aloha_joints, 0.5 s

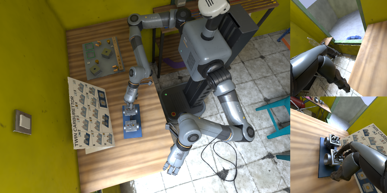R joints 79 37 -80 110 52 -55 54, 521 130 110, 3 3 -100, 69 73 4, 38, tips 17 10 124, 27 83 125, 6 44 75, -13 41 67. L joints -15 71 34 130 51 -103 65, 421 508 240, 1 0 -100, -64 -77 0, 96, tips 17 13 122, 29 -106 123, 6 -107 125, -18 -107 121. Torso joints 604. Base. Camera 523 502 1064, -8 -38 -92, -96 29 -3
[-0.256, 1.242, 0.602, 2.265, 0.891, -1.805, 1.127, 1.00, 0.017, 0.013, 0.122, 0.029, -0.106, 0.123, 0.006, -0.107, 0.125, -0.018, -0.107, 0.121, 1.386, 0.654, -1.401, 1.927, 0.907, -0.960, 0.942, 0.39, 0.017, 0.010, 0.124, 0.027, 0.083, 0.125, 0.006, 0.044, 0.075, -0.013, 0.041, 0.067, 0.604, 0.000, 0.000, 0.000]

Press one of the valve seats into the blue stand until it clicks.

[-0.258, 1.239, 0.605, 2.267, 0.890, -1.805, 1.125, 1.00, 0.017, 0.013, 0.122, 0.029, -0.106, 0.123, 0.006, -0.107, 0.125, -0.018, -0.107, 0.121, 1.429, 0.641, -1.399, 1.918, 0.953, -0.981, 0.942, 0.38, 0.016, 0.010, 0.124, 0.027, 0.082, 0.125, 0.006, 0.044, 0.075, -0.013, 0.041, 0.066, 0.604, 0.000, 0.000, 0.000]
